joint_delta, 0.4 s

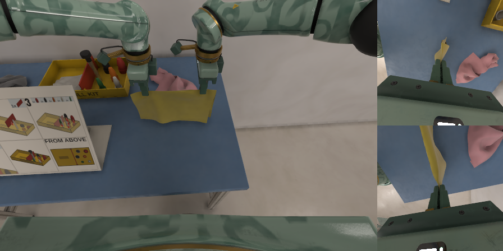R joints 101 12 -111 76 -101 85 -57, 512 -48 188, -1 3 -100, 100 4 -1, 2. L joints 104 24 -115 87 125 -88 -3, 502 139 190, -1 7 -100, 100 4 0, 2. Torso joints 419. Base. Head 0 57. Camera 111 0 593, 54 0 -84, 0 -100 0

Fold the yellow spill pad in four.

R492480486435495499450503 L474496521460470535472503 B500500500
